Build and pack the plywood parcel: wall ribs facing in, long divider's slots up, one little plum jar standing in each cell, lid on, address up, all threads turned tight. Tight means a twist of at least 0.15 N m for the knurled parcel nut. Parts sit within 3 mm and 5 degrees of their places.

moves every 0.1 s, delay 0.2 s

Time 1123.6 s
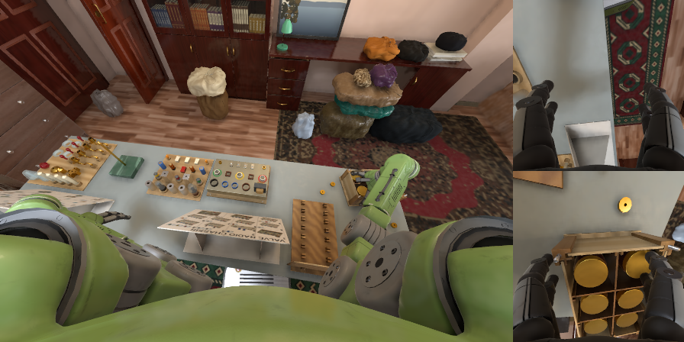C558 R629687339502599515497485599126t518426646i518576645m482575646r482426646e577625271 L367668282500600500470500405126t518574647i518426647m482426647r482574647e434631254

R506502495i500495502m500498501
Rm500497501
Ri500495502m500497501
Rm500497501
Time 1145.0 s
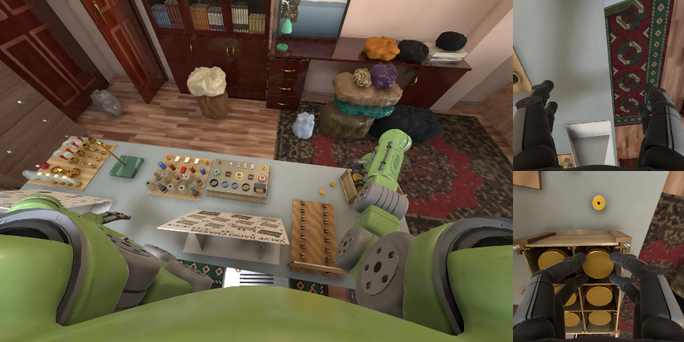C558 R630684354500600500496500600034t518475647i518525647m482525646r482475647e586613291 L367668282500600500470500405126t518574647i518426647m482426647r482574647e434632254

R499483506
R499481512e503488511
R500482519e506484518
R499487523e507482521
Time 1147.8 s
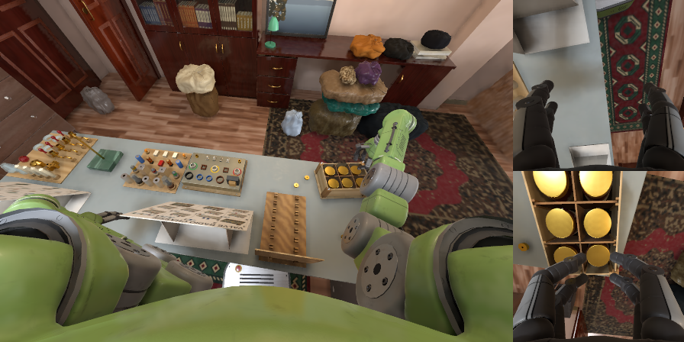C558 R630671365500600500496500600034t518475647i518525647m482525646r482475647e589603299 L368667282500600500470500405126t518574647i518426647m482426647r482574647e435631253

hold
hold
R498510500
R499519500
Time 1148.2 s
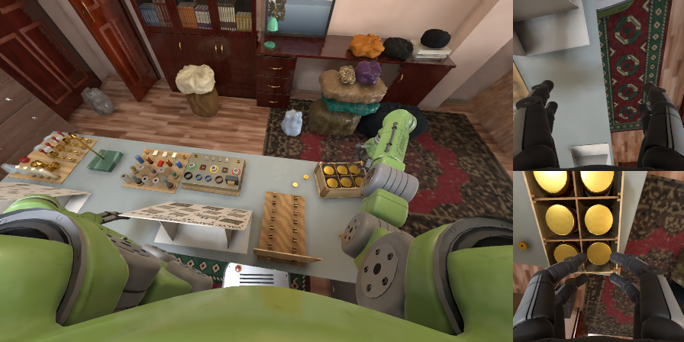C558 R629672365500600500496500600034t518475647i518525647m482525646r482475647e588603300 L367667282500600500470500405126t518574647i518426647m482426647r482574647e434631254

R499520500
R499515500
R499516499
R499516499
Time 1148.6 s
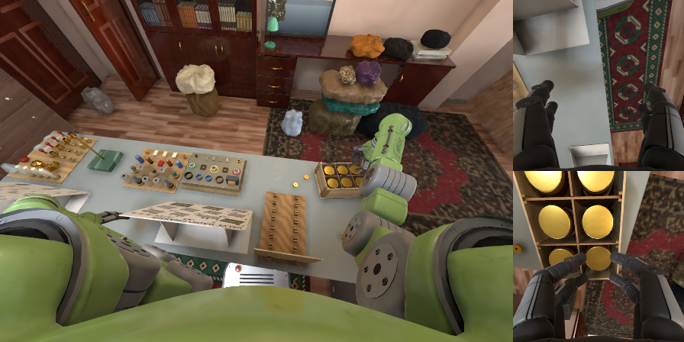C558 R629678365500600500496500600034t518475647i518525647m482525646r482475647e588605300 L367667282500600500470500405126t518574647i518426647m482426647r482574647e434631253

R500513499
R500508499
hold
hold
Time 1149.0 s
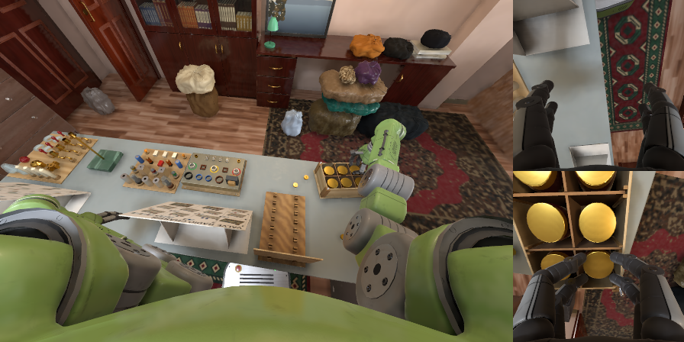C558 R629683365500600500496500600033t518475647i518525647m482525646r482475647e589606301 L367667282500600500470500405126t518574647i518426647m482426647r482574647e434631253

hold
hold
Rt500505500i500495500m500496500r500505500
hold
Rt500505500i500495500m500496500r500506500
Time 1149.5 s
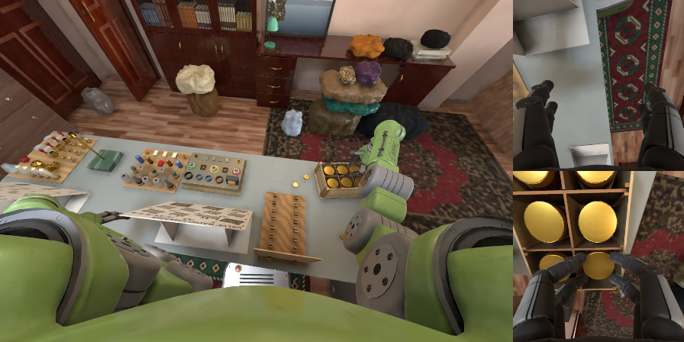C558 R629683365500600500496500600033t518476647i518524646m482524646r482475647e589607301 L367667282500600500470500405126t518574647i518426647m482426647r482574647e434631254

Rt500504499i500495499m500495499r500507498
Rt500506497i500491497m500491497r500510496
Rt500506498i500490497m500490497r500511496
Rt500506498i500489496m500488496r500513496
Rt500507498i500487496m500487496r500514496
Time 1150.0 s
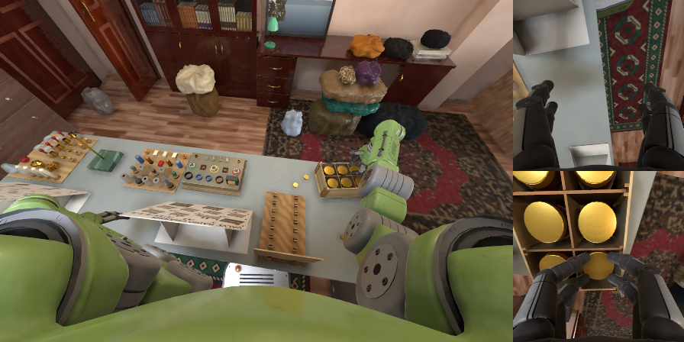C558 R629683365500600500496500600023t519482646i518521647m482522646r482477647e589607301 L367667282500600500470500405126t518574647i518426647m482426647r482574647e434631254

Rt500508497i500486495m500486495r500516495
Rt500509497i500485494m500484495r500517494
R500501499t500509496i500483493m500483494r500518493
R500498499t500510496i500482493m500482493r500520493
R500497499t499511496i500481492m500481493r500521492
R502497500t499512495i500480491m500479492r500522491
Rt499513495i500478491m500478492r500524491
R502500500i500477491m500477491r500525490
R500502499t499514494i500476489m500476490r500526489
